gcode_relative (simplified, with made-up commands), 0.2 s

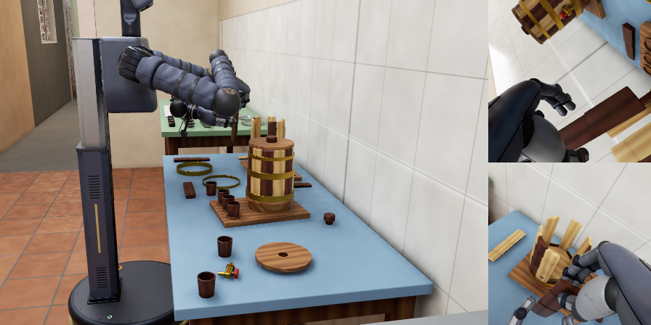R 454 -1 299, -7 25 -97, 99 16 -3, 6, tips 15 36 124, 24 57 125, 6 57 125, -10 42 56, -22 42 51. L 427 -2 239, 99 16 -7, -15 98 9, 54, tips 15 -12 124, 24 -81 125, 6 -81 125, -10 -41 66, -21 -39 60. Base. Camera 117 -1744 559, 20 94 -27, 98 -20 2

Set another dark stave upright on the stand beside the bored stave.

T1 G91 G1 X3.3 Y-0.7 Z-2.3 A-0.2 B-0.5 C0.5 S0.0
T2 G91 G1 X-11.1 Y-5.4 Z2.9 A3.9 B5.5 C2.5 S53.8
